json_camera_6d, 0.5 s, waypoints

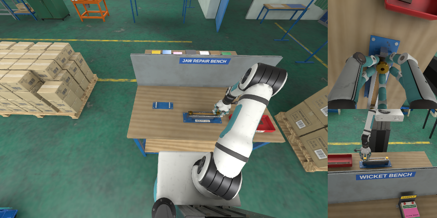R 461 31 1000, 0 56 83, -70 59 -40, 35, tips 0 -26 147, 24 -8 147, 15 21 147, -15 20 146, -24 -8 147. Base. Camera 944, 0 -56 -83
{"arm": {"position": [0.461, 0.031, 1.000], "rotation": [0.714, 0.581, -0.390, -0.700, 0.591, -0.400], "gripper": 0.035, "thumb": [0.000, -0.026, 0.147], "index": [0.024, -0.008, 0.147], "middle": [0.015, 0.021, 0.147], "ring": [-0.015, 0.020, 0.146], "little": [-0.024, -0.008, 0.147]}, "base": [0.000, 0.000, 0.000]}

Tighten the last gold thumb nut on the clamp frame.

{"arm": {"position": [0.460, 0.031, 1.000], "rotation": [0.616, 0.653, -0.440, -0.788, 0.509, -0.347], "gripper": 0.010, "thumb": [0.000, -0.016, 0.144], "index": [0.012, -0.004, 0.143], "middle": [0.008, 0.011, 0.143], "ring": [-0.008, 0.011, 0.143], "little": [-0.013, -0.004, 0.143]}, "base": [0.000, 0.000, 0.000]}
